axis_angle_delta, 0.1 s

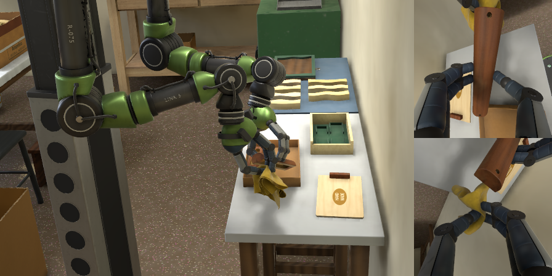R 438 -90 164, 53 20 -82, 53 68 51, 0, tips 0 -10 145, 12 3 146, -12 4 145. L 424 27 126, 42 -56 -71, -87 -2 -50, 29, tips 0 24 144, 12 -22 146, -12 -22 146. Base. Camera 742 -1304 826, -32 85 -42, 95 31 -7

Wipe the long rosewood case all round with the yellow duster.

right position: -0.1 -0.1 0.0; rotation: -0.55 -0.18 0.82 34.9; thumb: 0.0 1.5 -0.7; index: 0.0 -1.1 -0.5; middle: 0.0 -1.0 -0.5
left position: -0.3 0.5 0.3; rotation: -0.69 0.39 0.61 18.0; gripper: 1.4; thumb: 0.0 -2.7 -1.2; index: 0.0 2.2 -0.8; middle: 0.0 2.3 -0.9
